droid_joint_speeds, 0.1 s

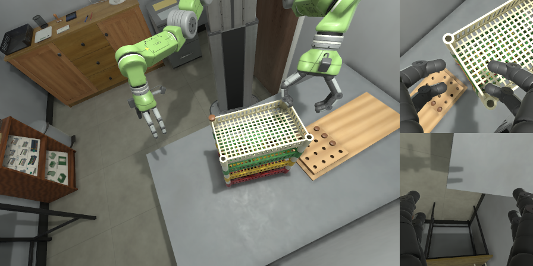R joints 34 -27 91 45 144 112 79, 468 -455 232, 25 -16 -96, 85 51 13, 126, tips 18 -74 147, 18 74 147, -18 74 147, -18 -74 147. L joints -11 -12 94 35 44 -104 105, 618 46 350, 48 -28 -83, -51 -86 0, 53, tips 18 35 135, 18 -35 135, -18 -36 134, -18 35 134. Torso joints 812. Base. Camera 903 -206 807, -51 -9 -86, 13 97 -18

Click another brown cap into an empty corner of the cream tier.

[0.00, -0.01, 0.00, 0.00, 0.00, 0.00, 0.00, 0.00, 0.000, 0.000, 0.000, 0.000, 0.000, 0.000, 0.000, 0.000, 0.000, 0.000, 0.000, 0.000, 0.55, -0.09, 0.01, 0.04, 0.25, 0.01, -0.37, 0.57, 0.000, 0.000, 0.000, 0.000, 0.000, 0.000, 0.000, 0.000, 0.000, 0.000, 0.000, 0.000, 0.000, 0.000, 0.000, 0.00]
